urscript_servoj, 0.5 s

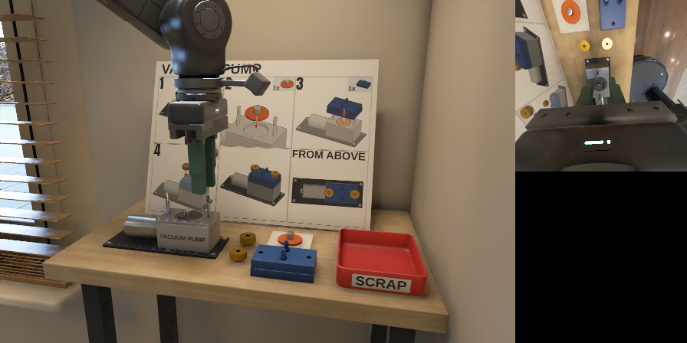R joints 4 40 83 0 57 49, 566 -102 112, 0 0 -100, -80 -60 1, 28. Torso joints 428. Camera 276 -573 273, 62 74 -26, 76 -64 0
servoj([0.0713, 0.6904, 1.4504, -0.0053, 1.0027, 0.8627])
rq_move(190)
set_torso([0.428])

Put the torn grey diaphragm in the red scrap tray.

servoj([0.0170, 0.6604, 1.5055, 0.0029, 0.9738, 0.9122])
